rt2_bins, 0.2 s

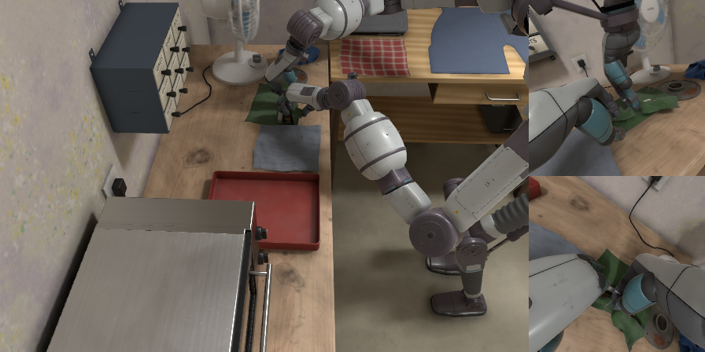R 733 -178 870, -28 2 -96, 96 -8 -28, 0, tips 18 47 154, 26 62 154, 6 61 155. L 709 -117 865, 23 -33 -92, -91 25 -32, 21, tips 22 -36 154, 30 -77 155, 6 -77 155. Base. Camera 677 1075 1855, 8 -67 -74, -100 -7 -4

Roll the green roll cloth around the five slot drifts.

0 128 128 128 128 128 128 255 128 128 128 128 128 128 128 128 128 127 127 129 129 130 128 231 128 125 128 128 130 128 128 131 128 128 128 128
